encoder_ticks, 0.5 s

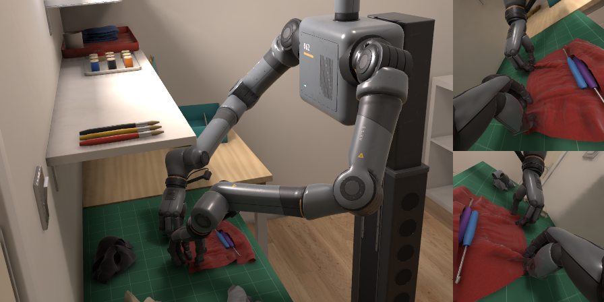R joints 25 41 -55 91 61 -34 -19, 534 -90 795, 3 10 -99, 53 84 10, 0, tips 17 43 121, 24 56 124, 6 55 123, -13 51 121. L joints 22 31 -47 90 50 -48 -22, 525 58 796, 0 0 -100, -47 88 0, 23, tips 18 -30 122, 26 -69 124, 6 -70 124, -14 -68 121. Torso joints 757. Base. Camera 732 1206 1581, -25 -89 -38, -95 29 -6
2337,2519,1422,3086,2739,1664,1830,0,17,43,121,24,56,124,6,55,123,-13,51,121,2297,2396,1511,3071,2621,1502,1799,23,18,-30,122,26,-69,124,6,-70,124,-14,-68,121,757,0,0,2048

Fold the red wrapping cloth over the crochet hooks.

2338,2518,1421,3082,2740,1664,1828,0,19,55,116,23,46,120,6,51,122,-13,51,121,2303,2388,1508,3060,2618,1501,1800,0,18,-45,118,25,-57,122,6,-63,123,-14,-62,121,757,0,0,2048
